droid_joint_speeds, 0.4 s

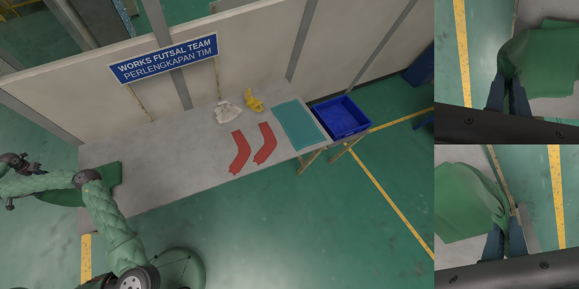R joints 90 -16 -93 62 81 -87 87, 761 430 1081, 17 -3 -98, 13 99 -1, 9. L joints 113 44 -130 82 111 -72 -160, 891 413 1082, -5 1 -100, -13 -99 0, 8. Torso joints 770. Base. Camera 93 -632 2160, 46 -8 -88, -33 -94 -9

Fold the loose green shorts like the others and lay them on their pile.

[-0.02, -0.01, 0.02, -0.21, -0.01, 0.09, -0.46, 0.95, -0.19, -0.08, 0.20, -0.33, -0.02, -0.11, 0.11, 0.96, -0.002, 0.000, 0.000, 0.000]
